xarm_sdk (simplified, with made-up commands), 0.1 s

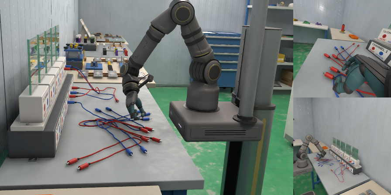R 330 118 38, -45 31 -84, 56 83 0, 12, tips 15 22 90, 14 57 92, 5 37 62. Base. Camera 502 1276 439, -16 -95 -26, -99 15 5
arm.set_servo_cartesian([329.8, 117.5, 38.1, -180.0, -33.1, 145.8])
arm.set_gripper_position(130)
arm.move_thumb(14.6, 21.9, 90.4)
arm.move_index(14.2, 57.1, 91.7)
arm.move_middle(5.4, 36.5, 61.9)
base.move(0.0, 0.0, 0.0)

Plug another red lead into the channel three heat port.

arm.set_servo_cartesian([344.4, 131.9, 42.5, -180.0, -33.1, 142.0])
arm.set_gripper_position(131)
arm.move_thumb(14.0, 21.9, 89.9)
arm.move_index(14.7, 54.4, 90.7)
arm.move_middle(5.4, 36.6, 62.0)
base.move(0.0, -0.1, 0.0)
